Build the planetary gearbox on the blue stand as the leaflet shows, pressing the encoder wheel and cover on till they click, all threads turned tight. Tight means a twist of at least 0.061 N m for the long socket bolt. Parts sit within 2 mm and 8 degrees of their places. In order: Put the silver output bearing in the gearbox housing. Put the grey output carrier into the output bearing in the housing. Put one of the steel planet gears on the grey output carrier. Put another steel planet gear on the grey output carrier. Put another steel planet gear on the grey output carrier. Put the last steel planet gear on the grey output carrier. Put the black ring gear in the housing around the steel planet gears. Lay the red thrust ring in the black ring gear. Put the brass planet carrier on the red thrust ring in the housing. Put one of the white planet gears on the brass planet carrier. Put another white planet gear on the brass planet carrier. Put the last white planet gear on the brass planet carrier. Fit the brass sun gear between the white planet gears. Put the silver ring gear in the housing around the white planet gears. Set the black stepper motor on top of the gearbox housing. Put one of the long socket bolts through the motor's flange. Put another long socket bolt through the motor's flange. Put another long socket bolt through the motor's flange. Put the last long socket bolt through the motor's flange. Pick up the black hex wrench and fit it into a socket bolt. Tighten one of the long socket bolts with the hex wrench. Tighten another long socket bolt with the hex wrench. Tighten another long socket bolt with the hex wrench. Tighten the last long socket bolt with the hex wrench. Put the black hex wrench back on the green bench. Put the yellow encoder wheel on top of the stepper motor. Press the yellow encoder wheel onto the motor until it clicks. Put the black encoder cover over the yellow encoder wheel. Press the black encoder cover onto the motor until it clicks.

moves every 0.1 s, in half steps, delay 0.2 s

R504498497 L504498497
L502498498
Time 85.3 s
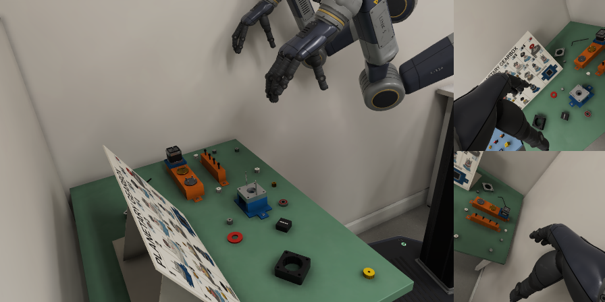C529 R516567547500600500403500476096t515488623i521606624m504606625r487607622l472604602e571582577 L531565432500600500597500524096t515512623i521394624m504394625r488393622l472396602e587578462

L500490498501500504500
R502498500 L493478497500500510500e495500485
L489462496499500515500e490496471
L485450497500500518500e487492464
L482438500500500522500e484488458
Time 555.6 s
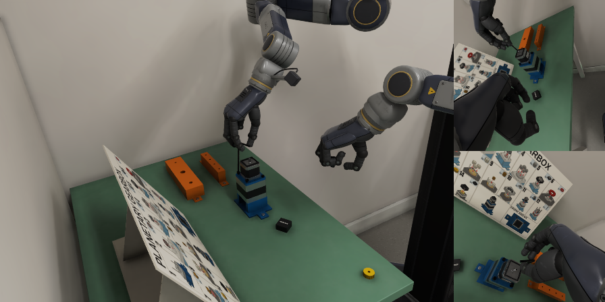C529 R501603448500600500404500471010t515534625i524559626m506560626r490540566l479539560e521535533 L552610421500600500588500452006t517468606i518437608m507457574r490460566l479461559e615559339

R480502500502598502500t500501499e485518401
R487500505502566500500e493494434
R494494503502508500500m500499499e499476484
R500490502500452500500e503472538
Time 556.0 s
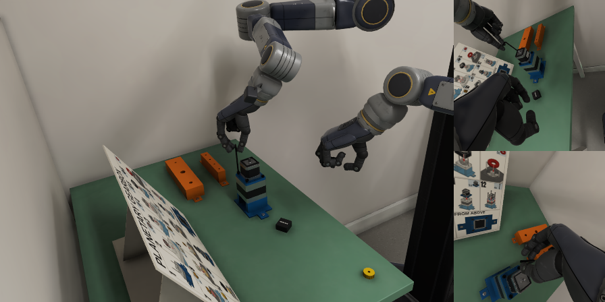C529 R495603446499600500413500550010t515534624i524559626m506560626r490540566l479539560e515541510 L552610420500600500588500452006t517468606i518437608m507457574r490460566l479461559e615559339

R505484503500412498500m500500499e512478581
R507480503500392498500t500499501e522482604
R507486503500384500500m500501501e534486611
R506490501500386500500e540486608
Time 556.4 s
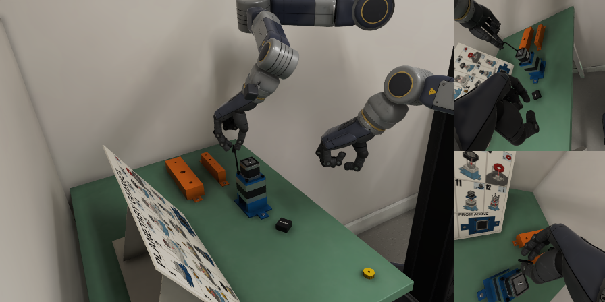C529 R494601446500600500404500527009t515535624i524559626m506559625r490540566l479539560e516535516 L553610420500600500588500452006t517468606i518437608m507457574r490460566l479461559e615559339

R506494501498400500500e539492584
R504496501498416500500
R505500503498422500500
R502496502498428500500
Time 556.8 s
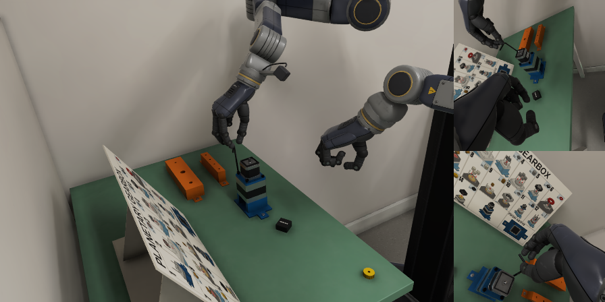C529 R496599446500600501414501449010t515534625i524559626m506560626r490540566l479539560e523532537 L552610421500600500588500452006t517468606i518437608m507457574r490460566l479461559e615559339

R500498502498432500500
R502498502498432498500e504532507
R502498502498430498500e495542497
R501498504500424500500
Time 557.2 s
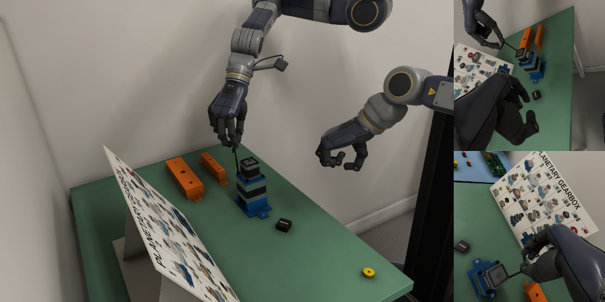C529 R496600447500600501454501411010t515534625i524559626m506560626r490540566l479539560e527534544 L553610420500600500588500452006t517468606i518437608m507457574r490460566l479461559e615559339

R503500504500420500500e484552472
R503500504500408500500
R503500504500394502500e463524424
R502500502500386500500
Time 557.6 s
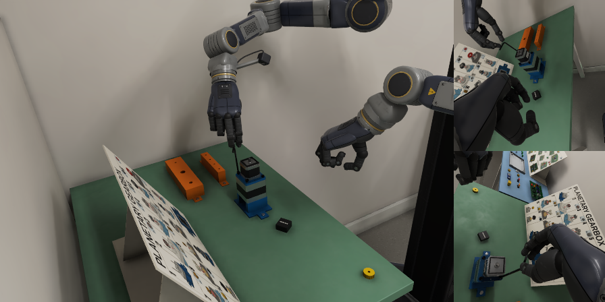C529 R496599447500600500507500400010t515534625i524559626m506560626r490540566l479539560e526544541 L552610420500600500588500452006t517468606i518437608m507457574r490460566l479461559e615559339

R498498502500382500500e459496384
R500498502500394500500
R500496502502414502500
R500498502502444502500e489484435
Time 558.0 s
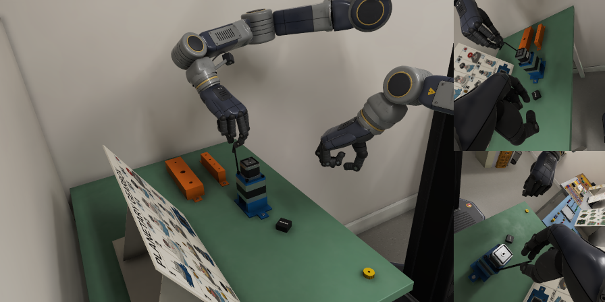C529 R496600448500600499578500438010t515534625i524559626m506560626r490540566l479539560e518547522 L552610420500600500588500452006t517468606i518437608m507457574r490460566l479461559e615559339

R500498502502474502500
hold
hold
hold
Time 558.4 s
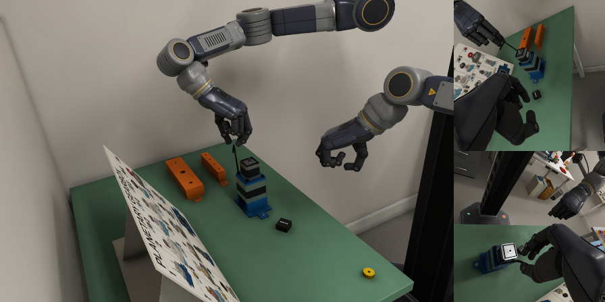C529 R495599448500600500597500477010t515534625i524559626m506560626r490540566l479539560e515545509 L553610420500600500588500452006t517468606i518437608m507457574r490460566l479461559e615559339

hold
R502504500500498500500
R502512498500496500500
R502516500
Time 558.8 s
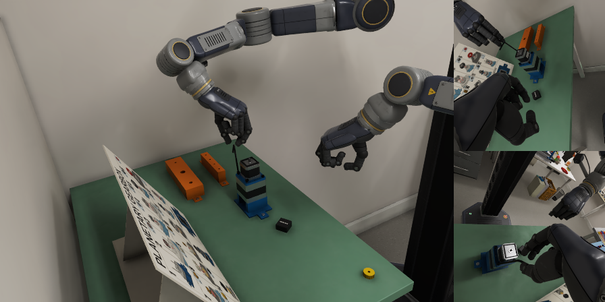C529 R495599448500600500598500478010t515534625i524559626m506560626r490540566l479539560e515544509 L553610420500600500588500452006t517468606i518437608m507457574r490460566l479461559e615559339

R502516502500504500500
R504510501500530500500
R506504501500560502500e510514561
R501500504500588502500e517508588
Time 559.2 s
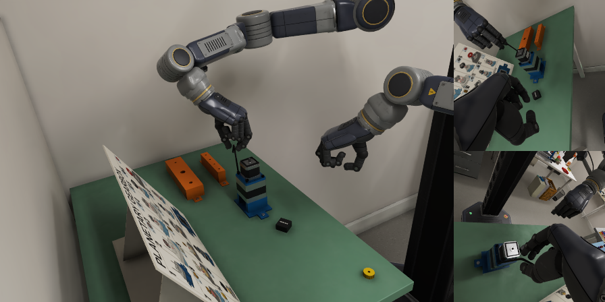C529 R495603448500600500597500476010t515534625i524559626m506560626r490540566l479539560e515546508 L553610420500600500588500452006t517468606i518437608m507457574r490460566l479461559e615559339

R493498505500608500500
R485498509498618500500e540508608
R484498511498618500500e542494598
R487498515498608500500e541476584
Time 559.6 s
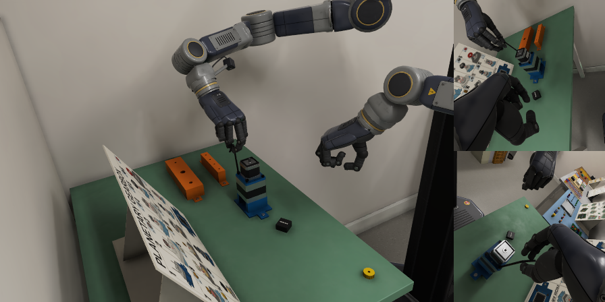C529 R494603448500600501559501419011t515534625i524559626m506560626r490540566l479539560e519549526 L553610421500600500588500452006t517468606i518437608m507457574r490460566l479461559e615559339

R491498514498598502500e533450563
R493498514498586502500t500501499m500499499e522432539
R498498513498574500500e514428520
R500498512498566500500e509426506
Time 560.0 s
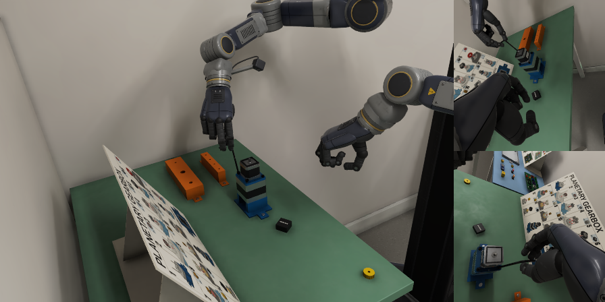C529 R491603451500600501485501401011t515534625i524559626m506560626r490540566l479539560e527543544 L553610421500600500588500452006t517468606i518437608m507457574r490460566l479461559e615559339

R501498514500562500500e504454497
R505500513500564500500t500501500e503506506
R505500513500570500500e500554508
R505498513500572500500e491560498
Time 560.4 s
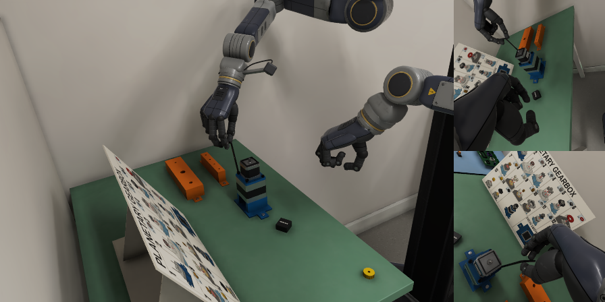C529 R490603454500600501440501420010t515534624i524559626m506559625r490540566l479539560e529529546 L553610420500600500588500452006t517468606i518437608m507457574r490460566l479461559e615559339

R505498515500578500500e479540476
R511498514500592502500m500499500e466522450 Le500498502
R515500513502606502500e454522423
R518498511502614500500e450526404
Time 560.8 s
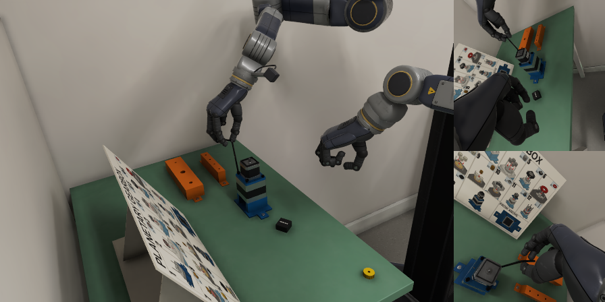C529 R491603457501600500406500465010t515534624i524559626m506559625r490540566l479539560e528539546 L552610421500600500588500452006t517468606i518437608m507457574r490460566l479461559e614559339

R522500510502614500500e457532394
R524500506502598500500t500501500m499499500e467512405
R521498502502568500500e477478427
R515496501502508500500e493462483
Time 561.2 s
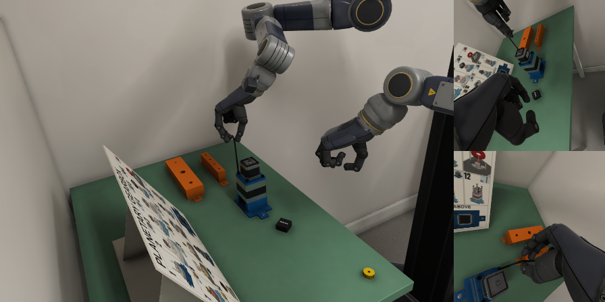C529 R495603459500600499410500544010t515534624i524559626m506559625r490540566l479539560e519544528 L552610420500600500588500452006t517468606i518437608m507457574r490460566l479461559e615559339

R509492502502452498500e509468537
R507486503502412498500m501500500e526464579
R504480501502392500500t500499500m501501500e542464598
R506484501500386500500e556470607
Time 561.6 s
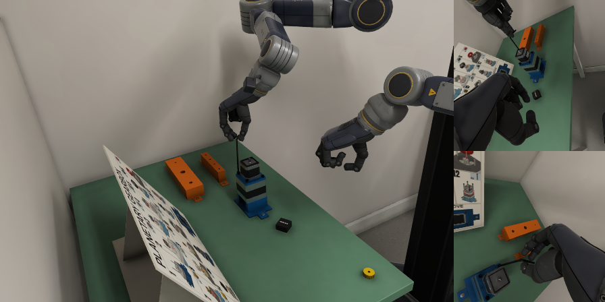C529 R497602459500600500407500538009t515535624i524559626m506558625r490540566l479539560e518539524 L553610420500600500588500452006t517468606i518437608m507457574r490460566l479461559e615559339

R508492500500390500500e560478600
R507494503498404500500e555480573
R505498503498420500500
R502498502498426500500
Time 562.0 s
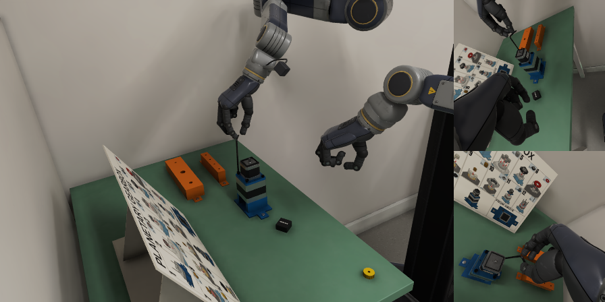C529 R498600460500600501409501458010t515534624i524559626m507559625r490540566l479539560e528531545 L553610421500600500588500452006t517468606i518437608m507457574r490460566l479461559e615559339

R502498502500430498500
R500498502498436500500
R500498502498438500500
R502498502498436500500e499548504
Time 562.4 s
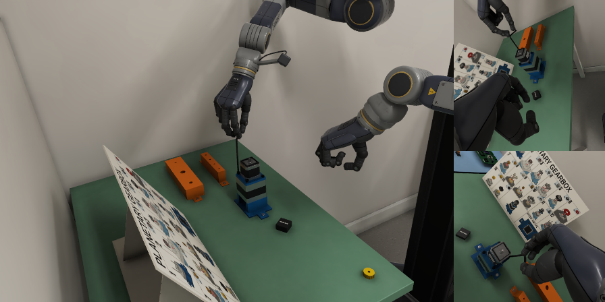C529 R499600460500600501444501417010t515534624i524559626m507559625r490540566l479539560e535528553 L552610420500600500588500452006t517468606i518437608m507457574r490460566l479461559e615559339

R502498502500426500500
R502498502500418500500e477558478
R504498501500412500500
R503500504500400500500e453538438
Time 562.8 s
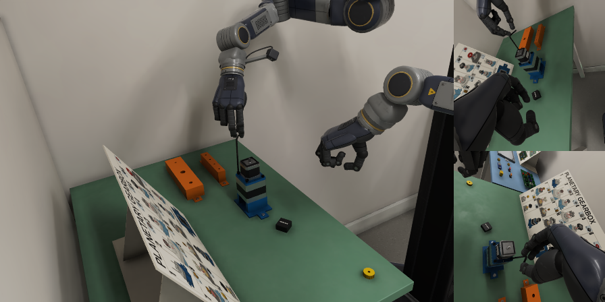C529 R498600461500600501492501400010t515534624i524559626m507559625r490540566l479539560e535538554 L553610421500600500588500452006t517468606i518437608m507457574r490460566l479461559e615560339

R501500504502388500500
R500500502502382500500e440498400
R500500502500388500500
R498498502500406500500
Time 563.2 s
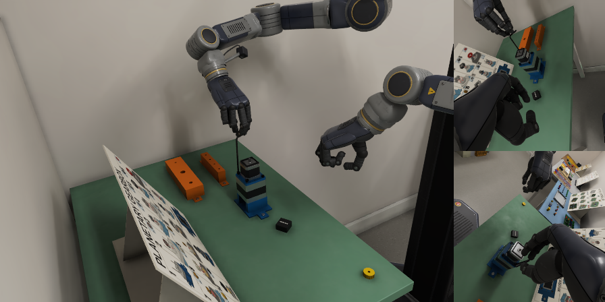C529 R498600461500600500563500423010t515534624i524559626m507559625r490540566l479539560e527546542 L552610421500600500588500452006t517468606i518437608m507457574r490460566l479461559e615559339

R500498502502430502500e474484432
R502498502502462502500
hold
hold
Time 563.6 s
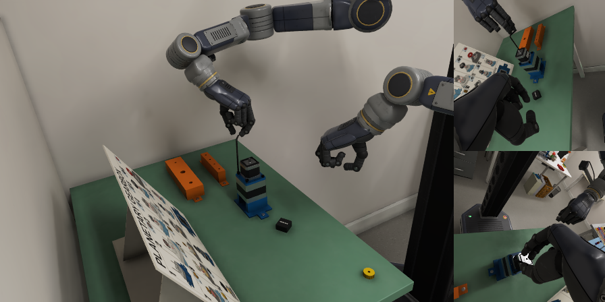C529 R498599461500600499597500474010t515534624i524559626m507559625r490540566l479539560e518544525 L552610420500600500588500452006t517468606i518437608m507457574r490460566l479461559e615559339

R500500502
R500502502
R500506502
R501512504
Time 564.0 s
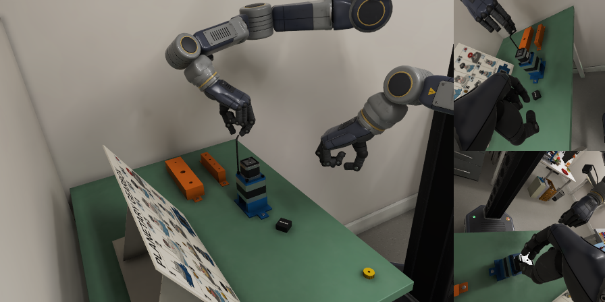C529 R498600462500600500597500476010t515534624i524559626m507559625r490540566l479539560e518543523 L553610421500600500588500452006t517468606i518437608m507457574r490460566l479461559e615559339

R503516504500502502500
R502516502500510502500
R502508500500536500500
R506502497500566500500e521508555
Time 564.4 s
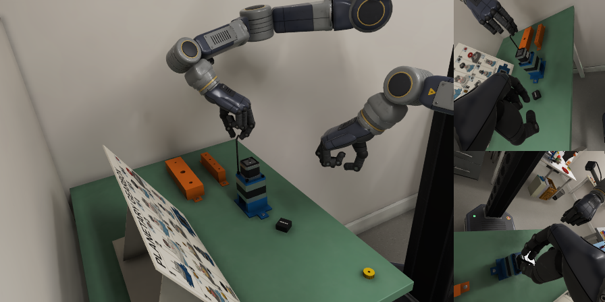C529 R498603462500600500597500475010t515534624i524559626m507559625r490540566l479539560e518545524 L553610420500600500588500452006t517468606i518437608m507457574r490460566l479461559e615559339

R513500495500592502500
R521498492500610502500e549510594
R524496485498616500500e557498595
R523496481498610500500e552480577
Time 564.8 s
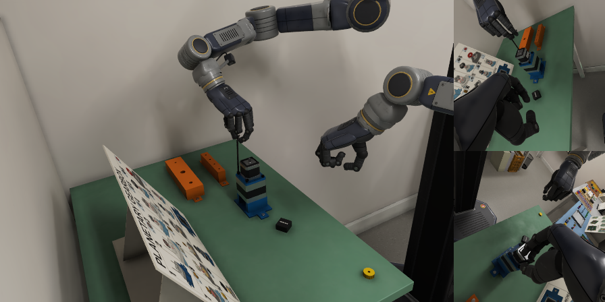C529 R499604461499600501569502428011t515534624i524559626m507560625r490540566l479539560e522547535 L552610420500600500588500452006t517468606i518437608m507457574r490460566l479461559e615559339

R518498480498592500500t501501500e534462548
R512498479498576500500e517444525
R509498482498568502500e505426503
R507498484498564502500e498418490
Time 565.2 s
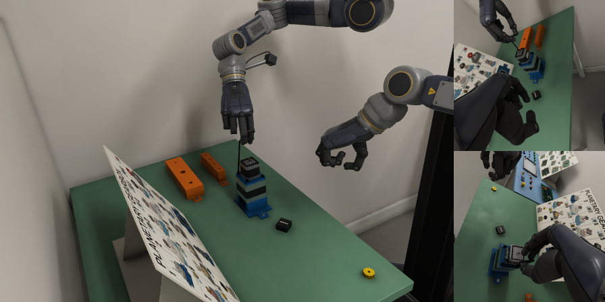C529 R503604457500600501501501400011t515534624i524559626m507560625r490540566l479539560e532543551 L553610421500600500588500452006t517468606i518437608m507457574r490460566l479461559e615559339

R505500485498560500500m499499500e492436481
R505500485498556500500t500501500e488478482
R503498485500554500500e481506477
R499498484500560500500e474520472
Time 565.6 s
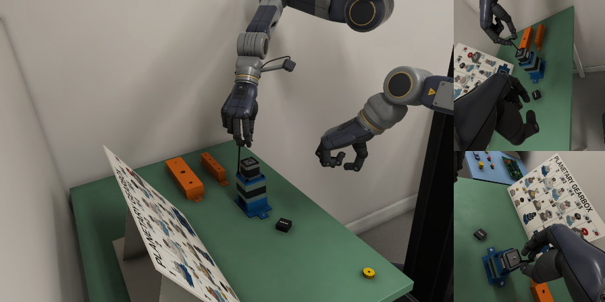C529 R504604454500600501456501410010t515534624i524559626m506560625r490540566l479539560e533527550 L553610420500600500588500452006t517468606i518437608m507457574r490460566l479461559e615559339

R495500483500570500500m500499499e465528458
R492498481498580502500e458532443
R486498480500590502500e450530414
R480498480500604500500m501499500e447530386
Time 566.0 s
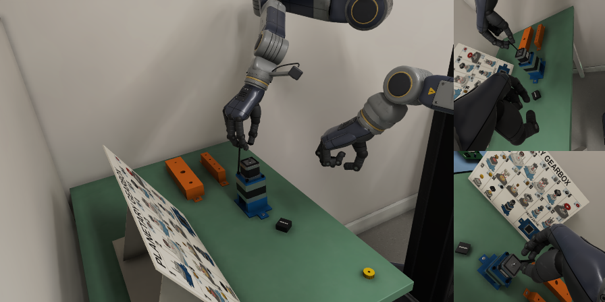C529 R503604450501600501420501440010t515534624i524559626m506559625r490540566l479539560e528530544 L553610421500600500588500452006t517468606i518437608m507457574r490460566l479461559e615559339

R474498483500616502500e452534371
R473498489502620502500e465532372
R477500496502610500500e480530388
R482500502502592500500e490512416
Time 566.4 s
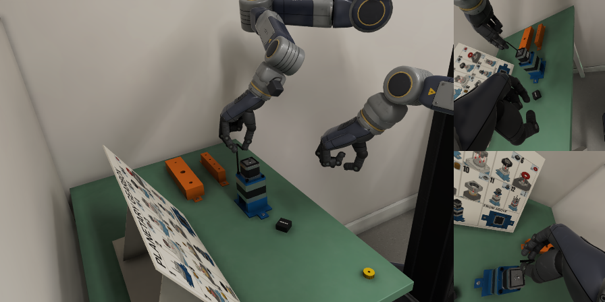C529 R498603446500600499401500515010t515534624i524559626m507559625r490540566l479539560e517537523 L552610420500600500588500452006t517468606i518437608m507457574r490460566l479461559e615559339

R489500506502550500500e496476450 Le500502500
R496494503500490500500e500458502
R502486502500438500500e505460548
R507482503502404500500e512478583
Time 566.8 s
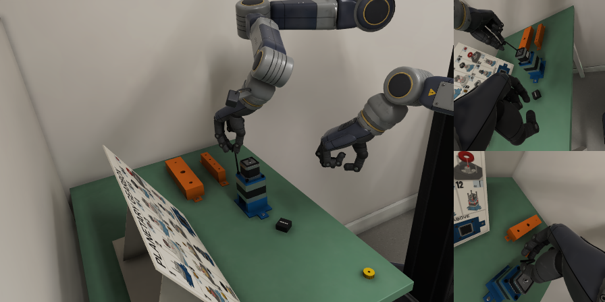C529 R493603446499600500421499561010t515534624i524559626m507559625r490540566l479539560e515539505 L552610420500600500588500452006t517468606i518437608m507457574r490460566l479461559e615559339

R507482503500388500500m500501500e523484608
R506488501500384498500e533484618
R504492501500390500500e539490604
R504496501498404500500e538490580
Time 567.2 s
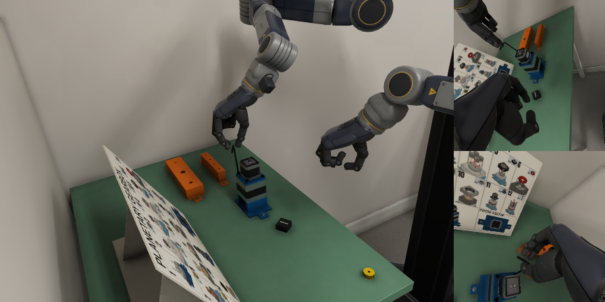C529 R495600446500600501400500494009t515535624i524559626m507559625r490540566l479539560e517532521 L553610420500600500588500452006t517468606i518437608m507457574r490460566l479461559e615559339

R504498501498416500500
R504498501498424498500
R502496502498430498500
R501496504498434500500
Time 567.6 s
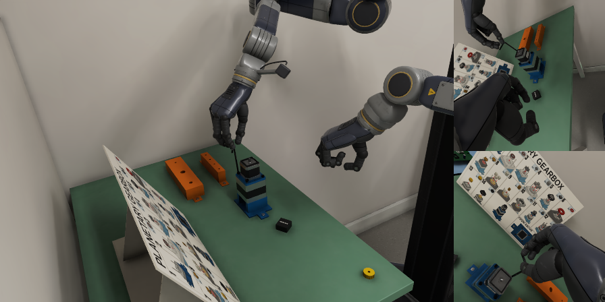C529 R495600446500600501427501431009t515535624i524559626m507560625r490540566l479539560e525529539 L553610420500600500588500452006t517468606i518437608m507457574r490460566l479461559e615560339

R503498504498434500500e505538515
R502498502498432500500e496542501 Le500498502
R502498502500430500500
R502500502500428500500
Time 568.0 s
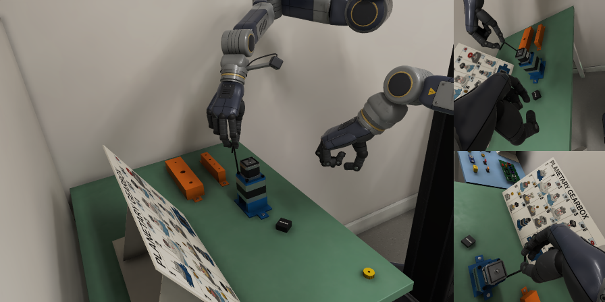C529 R495600447500600501470500405009t515535624i524559626m507560625r490540566l479539560e528534544 L553610421500600500588500452006t517468606i518437608m507457574r490460566l479461559e615560339

R503500504500418500500e478546460
R501500504502404500500
R501500504500392500500e458518408
R500500502500384500500
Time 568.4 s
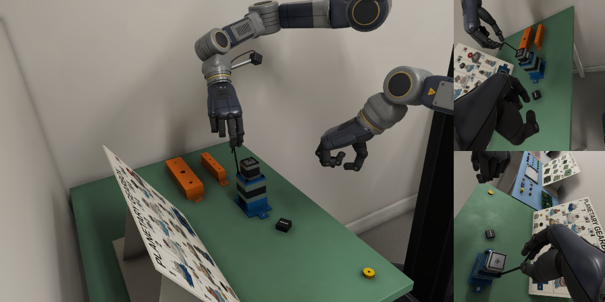C529 R495600448500600500527500404009t515535624i524559626m507560625r490540566l479539560e525544540 L552610421500600500588500452006t517468606i518437608m507457574r490460566l479461559e615559339

R500498502500390502500t500499500e463490387
R500498502502410502500
R500496502502438502500
R502498502502470500500
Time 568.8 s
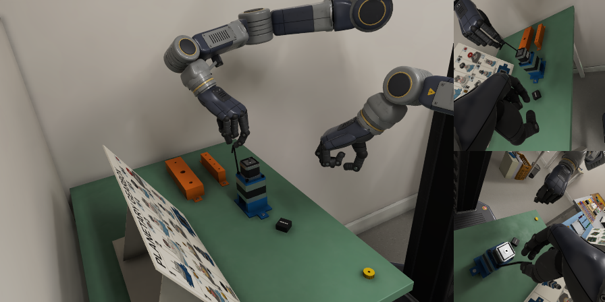C529 R495600448500600499588500453010t515534624i524559626m507560625r490540566l479539560e517546519 L552610420500600500588500452006t517468606i518437608m507457574r490460566l479461559e615559339

hold
hold
R500498502500500502500
R500500500500496502500
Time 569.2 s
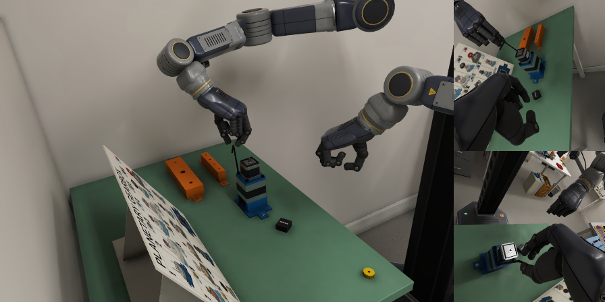C529 R495600448501600500596499472010t515534624i524559626m507560625r490540566l479539560e515545511 L553610420500600500588500452006t517468606i518437608m507457574r490460566l479461559e615559339

R502506500500490502500
R502512500500490500500
R502518500500494500500
R502516502500512500500e501506506
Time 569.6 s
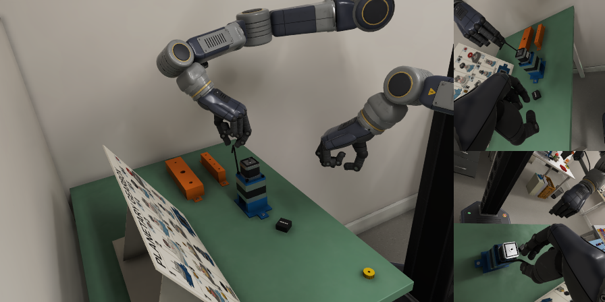C529 R495601448500600500597500477010t515534624i524559626m507560625r490540566l479539560e515545509 L553610420500600500588500452006t517468606i518437608m507457574r490460566l479461559e615559339

R506508501500540502500e503504536
R505500503500572502500e512508573
R499498504498598500500
R491498506498614500500e533510606
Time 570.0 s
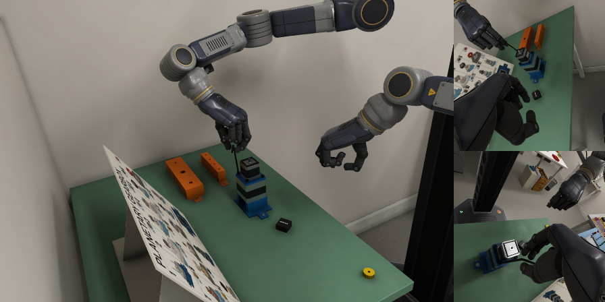C529 R495604448499600501591501459010t515534624i524559626m507560625r490540566l479539560e516546512 L552610420500600500588500452006t517468606i518437608m507457574r490460566l479461559e615559339

R485498509498618500500t500501500e541496604
R484496513498614500500e542486592
R489496514498602500500m499499500e536470570
R491498514498592502500e526438550
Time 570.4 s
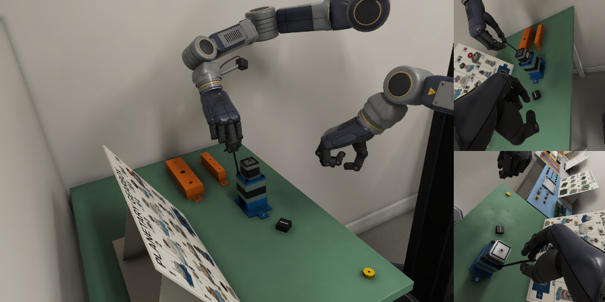C529 R492604450500600501531501405011t515534624i524559626m507560625r490540566l479539560e522548534 L553610421500600500588500452006t517468606i518437608m507457574r490460566l479461559e615559339

R494498513498580502500e518420527
R498498513498568500500e513420512
R500498512498560500500e505430493
R502498512500558500500e503456495
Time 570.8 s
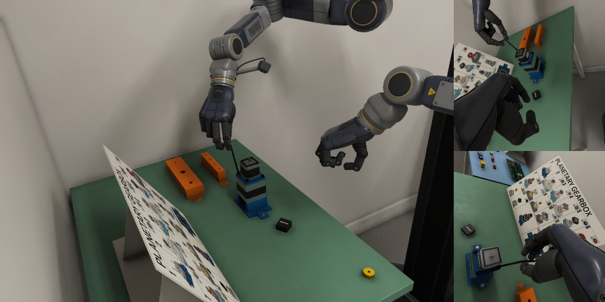C529 R490604453500600501466501406010t515534625i524559626m506560626r490540566l479539560e528536546 L553610420500600500588500452006t517468606i518437608m507457574r490460566l479461559e615559339

R506500511500562500500t501501500e498512500
R507500513500568500500e495560505
R503498514498574502500e491560496
R505498515500582502500m501499500
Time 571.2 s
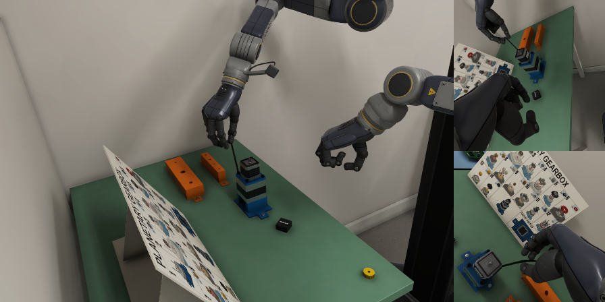C529 R491604455500600501429501430010t515534625i524559626m506560626r490540566l479539560e529528546 L553610420500600500588500452006t517468606i518437608m507457574r490460566l479461559e615559339

R511498514500594500500t500501499m501499499
R515496513500606500500
R521500512500614500500e453526405
R522498510502612500500e457522396
